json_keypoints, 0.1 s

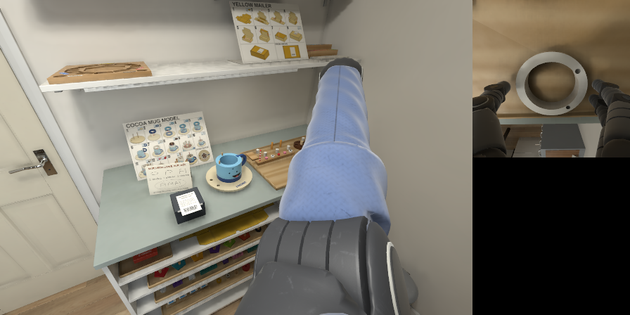R 159 -1236 42, -8 5 -100, -61 -79 1, 147, tips 0 -86 176, 15 84 178, -15 84 178. Base. Head -60 32. Camera 98 -90 664, 43 -73 -53, -86 -51 0
{"arm": {"points": [168.0, -1242.2, 162.0, 210.0, -1170.1, 41.9, 107.6, -1302.2, 43.1], "thumb": [0.0, -85.9, 176.2], "index": [15.2, 83.8, 178.0], "middle": [-15.2, 83.7, 178.0]}, "base": [0.0, 0.0, 0.000], "head": [-1.040, 0.553]}

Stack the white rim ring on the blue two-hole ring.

{"arm": {"points": [167.4, -1242.2, 150.7, 210.1, -1170.7, 30.3, 107.2, -1303.1, 32.0], "thumb": [0.0, -86.1, 176.1], "index": [15.2, 83.7, 178.1], "middle": [-15.2, 84.5, 177.9]}}
